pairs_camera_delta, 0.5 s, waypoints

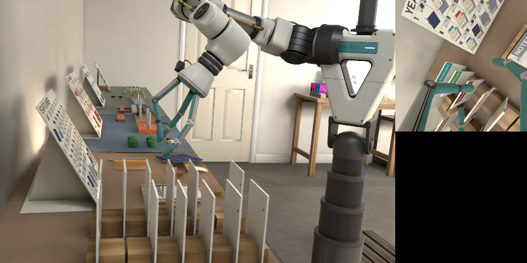R -112 7 1002, -65 76 4, 74 62 28, 107, tips 0 23 184, 68 39 200, -68 39 200. Base. Camera 1222, 6 -98 -19

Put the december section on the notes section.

position x=+11 y=+13 z=-60 rotation rx=-4.6 ry=-4.9 rz=+21.3 grip=+1 thumb thumb_x=+0 thumb_y=+0 thumb_z=+0 index index_x=+0 index_y=+0 index_z=+0 middle middle_x=+0 middle_y=+0 middle_z=+0 | base forward=+0 left=+0 turn_left=+0.0
